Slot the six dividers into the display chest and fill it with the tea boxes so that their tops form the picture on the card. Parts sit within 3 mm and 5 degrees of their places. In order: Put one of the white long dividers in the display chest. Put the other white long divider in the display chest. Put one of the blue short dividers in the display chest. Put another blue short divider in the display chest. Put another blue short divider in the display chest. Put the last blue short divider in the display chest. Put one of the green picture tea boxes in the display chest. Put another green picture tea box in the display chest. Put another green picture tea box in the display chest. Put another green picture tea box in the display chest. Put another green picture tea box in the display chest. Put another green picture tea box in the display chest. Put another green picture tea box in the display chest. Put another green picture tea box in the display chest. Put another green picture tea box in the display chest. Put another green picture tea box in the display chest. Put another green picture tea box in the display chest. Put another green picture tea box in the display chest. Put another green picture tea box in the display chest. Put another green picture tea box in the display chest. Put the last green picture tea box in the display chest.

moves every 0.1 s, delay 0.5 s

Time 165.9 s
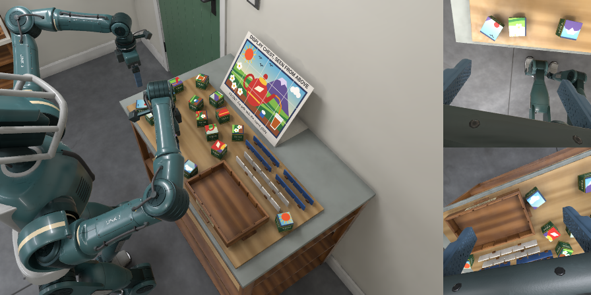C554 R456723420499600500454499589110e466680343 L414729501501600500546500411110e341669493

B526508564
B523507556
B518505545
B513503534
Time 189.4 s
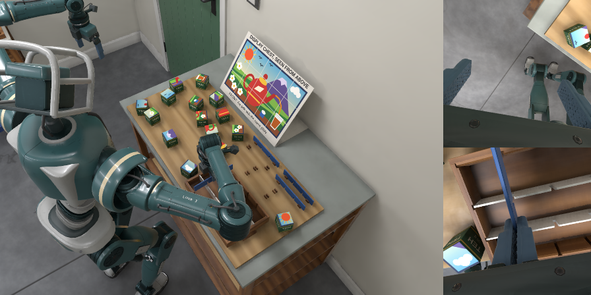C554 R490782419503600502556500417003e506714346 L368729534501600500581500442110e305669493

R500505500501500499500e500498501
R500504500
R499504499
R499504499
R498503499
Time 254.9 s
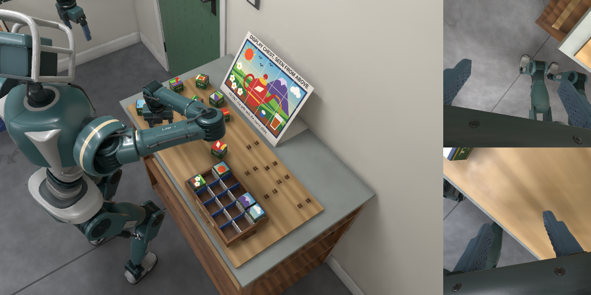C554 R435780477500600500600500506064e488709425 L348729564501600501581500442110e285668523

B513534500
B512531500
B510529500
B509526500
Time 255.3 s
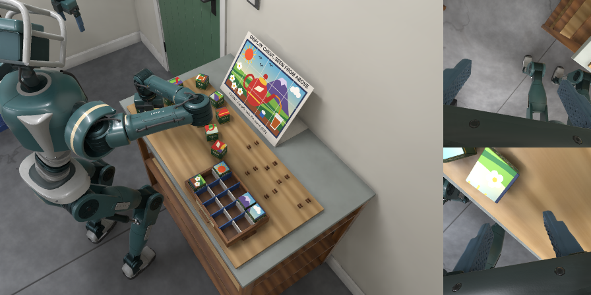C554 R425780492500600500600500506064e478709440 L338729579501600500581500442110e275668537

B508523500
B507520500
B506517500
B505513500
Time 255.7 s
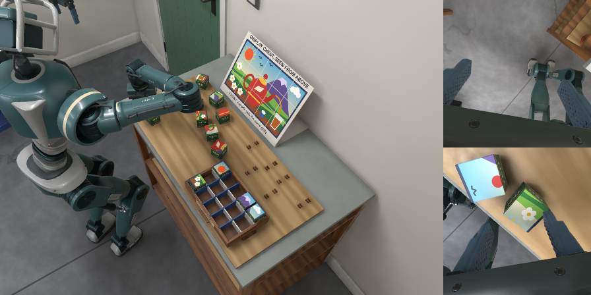C554 R416780505500600500600500506064e469709453 L329729592501600500581499442110e266668550

B503508500
B502504500
hold
hold
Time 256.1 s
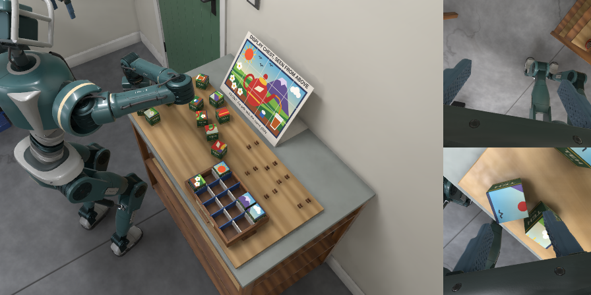C554 R410780514500600500600500506064e463709462 L323729601501600500581500442110e260668559

hold
hold
R501508499
R502517499500499500500
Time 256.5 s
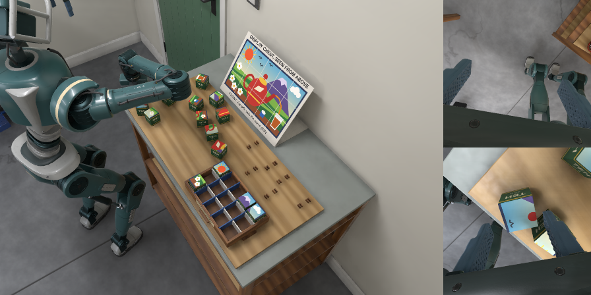C554 R408780517500600500600500506064e460709465 L321729604501600500581500442110e257668563

R502521499
R500520500500499501500
R500515500
R500509500500500500479
hold
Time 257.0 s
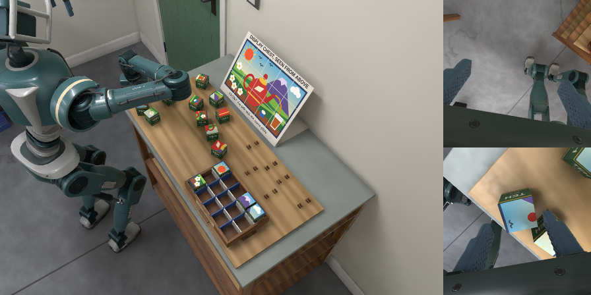C554 R408781517500600500600500506064e461710465 L321729604501600501581500442110e257668563

hold
hold
hold
R500500500
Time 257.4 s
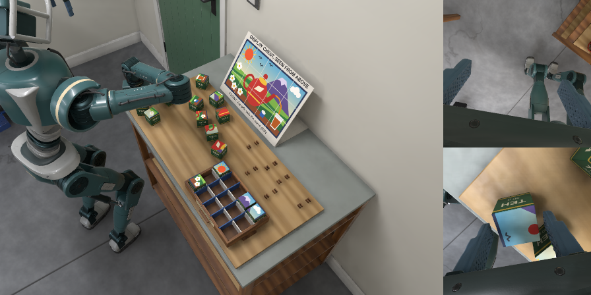C554 R408789517499600500600501508064e460714466 L321729604501600501581500442110e257668563

R500499500
R500492500
R500482500
R500466500
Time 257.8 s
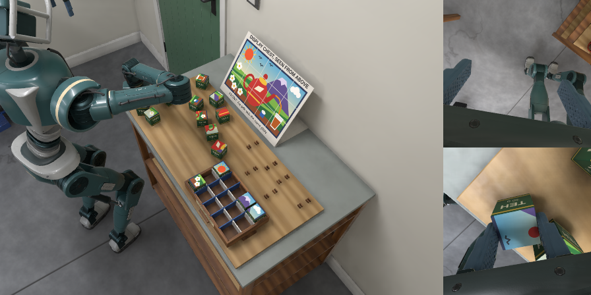C554 R408790517499600500600501508047e460715466 L321729604501600501581500442110e257668563

R500455500
R503457497500502500500e500476491
R508465491500506500500
R520479479500515499500
R532492467500523499500
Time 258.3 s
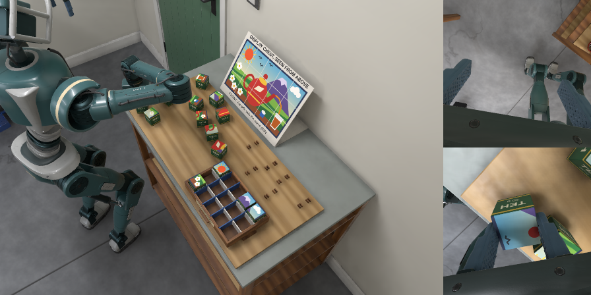C554 R408784517499600500600501508047e461713465 L321729604501600501581500442110e257668563

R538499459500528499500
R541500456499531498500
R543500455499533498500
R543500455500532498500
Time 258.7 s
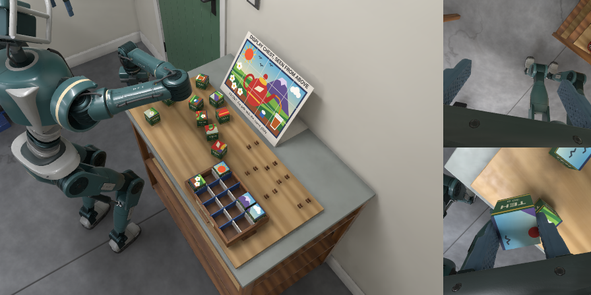C554 R411767514500600501600500501047e461704460 L321729604501600500581500442110e257668563

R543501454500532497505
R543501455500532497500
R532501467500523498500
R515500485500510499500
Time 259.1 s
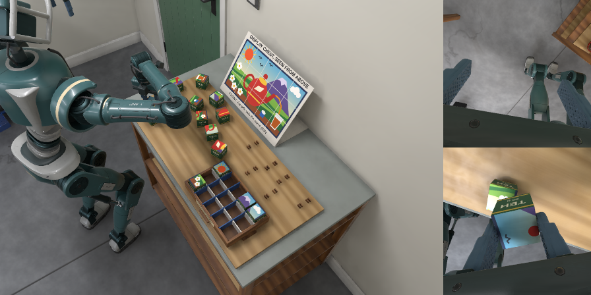C554 R428766496502600500591498458048e462707433 L321729604501600500581499442110e257668563

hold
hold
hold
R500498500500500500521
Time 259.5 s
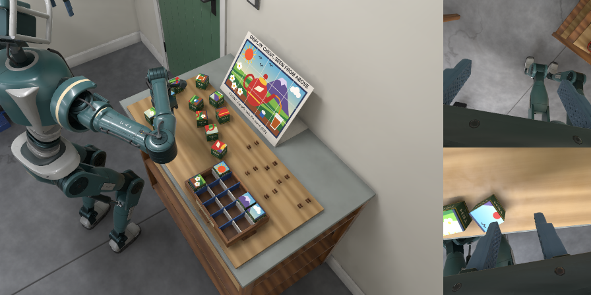C554 R446767477505600499562497421043e453713405 L321729604501600500581499442110e257668563

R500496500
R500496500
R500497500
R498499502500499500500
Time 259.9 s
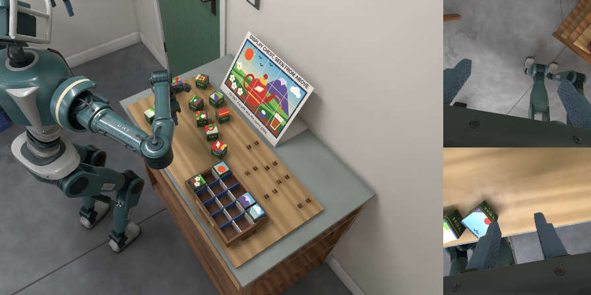C554 R448767475505600499558496419043e450714401 L321729604501600500581500442110e257668563

R494503505500496501500
R483514513500489502500
R473524521500482503500
R469532525500479503500
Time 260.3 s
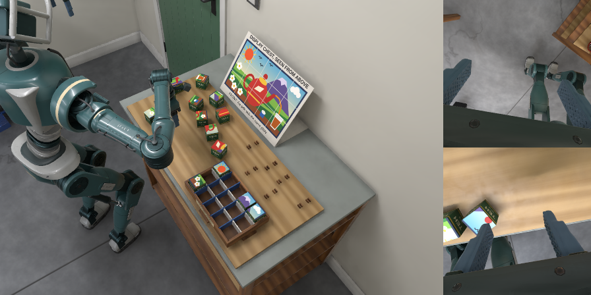C554 R448765475505600499558496419064e450714401 L321729604501600501581500442110e257668563

R471535524500481503500
R479527516500487502500
R490515508501493501500
R496506503
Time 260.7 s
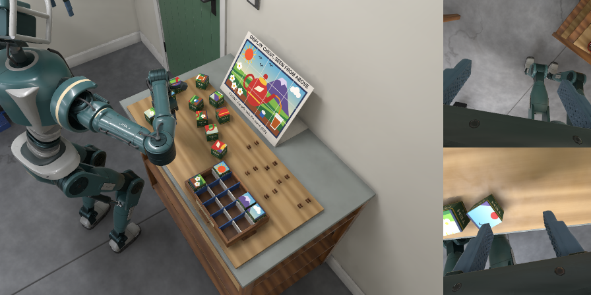C554 R443769479503600500567498426064e452713404 L321729604501600501581500442110e257668563

hold
R500500500500500500500
hold
R501501500
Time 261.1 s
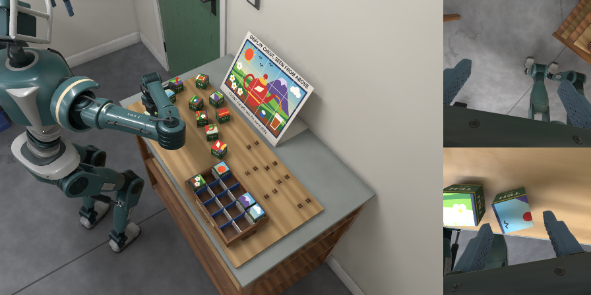C554 R432781488500600499583500444064e459714418 L321729604501600501581500442110e257668563

R501506501500499500500
R501512501500498500500
R501515501
R501514500
R500511500
